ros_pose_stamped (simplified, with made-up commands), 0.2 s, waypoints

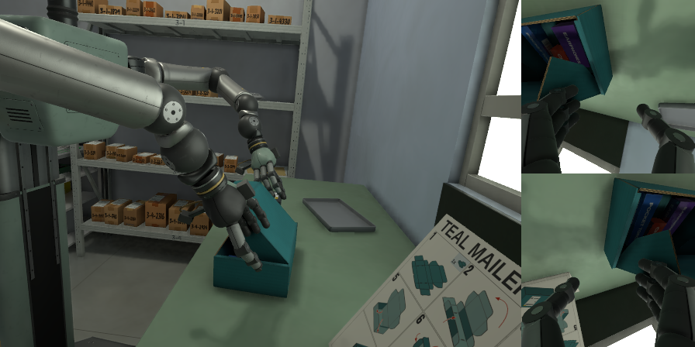R 598 -171 942, 48 36 -80, -22 93 28, 83, tips 0 -52 145, 23 52 147, 0 48 147, -23 51 146. L 594 178 942, 49 -36 -79, 23 93 -29, 84, tips 0 52 145, 23 -52 147, 0 -49 147, -23 -51 146. Base. Camera 695 -742 1218, -16 96 -23, 98 18 7
right_pose: {position: {x: 0.5977, y: -0.1710, z: 0.9421}, orientation: {x: -0.069, y: 0.945, z: 0.170, w: 0.269}}
right_gripper: {position: 0.0832}
right_thumb: {thumb_x: 0.0000, thumb_y: -0.0525, thumb_z: 0.1449}
right_index: {index_x: 0.0230, index_y: 0.0519, index_z: 0.1468}
right_middle: {middle_x: 0.0000, middle_y: 0.0485, middle_z: 0.1468}
right_ring: {ring_x: -0.0230, ring_y: 0.0505, ring_z: 0.1463}
left_pose: {position: {x: 0.5945, y: 0.1782, z: 0.9423}, orientation: {x: 0.069, y: 0.943, z: -0.172, w: 0.275}}
left_gripper: {position: 0.0838}
left_thumb: {thumb_x: 0.0000, thumb_y: 0.0522, thumb_z: 0.1446}
left_index: {index_x: 0.0230, index_y: -0.0515, index_z: 0.1465}
left_middle: {middle_x: 0.0000, middle_y: -0.0493, middle_z: 0.1466}
left_ring: {ring_x: -0.0230, ring_y: -0.0510, ring_z: 0.1464}
base: {forward: 0.0000, left: 0.0000, turn_left: 0.000}

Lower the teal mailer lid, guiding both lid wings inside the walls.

right_pose: {position: {x: 0.5955, y: -0.1629, z: 0.9404}, orientation: {x: -0.071, y: 0.948, z: 0.166, w: 0.262}}
right_gripper: {position: 0.0999}
right_thumb: {thumb_x: 0.0000, thumb_y: -0.0520, thumb_z: 0.1446}
right_index: {index_x: 0.0230, index_y: 0.0594, index_z: 0.1449}
right_middle: {middle_x: 0.0000, middle_y: 0.0650, middle_z: 0.1439}
right_ring: {ring_x: -0.0230, ring_y: 0.0509, ring_z: 0.1460}
left_pose: {position: {x: 0.5921, y: 0.1714, z: 0.9416}, orientation: {x: 0.071, y: 0.946, z: -0.169, w: 0.267}}
left_gripper: {position: 0.0990}
left_thumb: {thumb_x: 0.0000, thumb_y: 0.0529, thumb_z: 0.1447}
left_index: {index_x: 0.0230, index_y: -0.0584, index_z: 0.1449}
left_middle: {middle_x: 0.0000, middle_y: -0.0652, middle_z: 0.1436}
left_ring: {ring_x: -0.0230, ring_y: -0.0507, ring_z: 0.1464}
base: {forward: -0.0001, left: -0.0001, turn_left: 0.000}
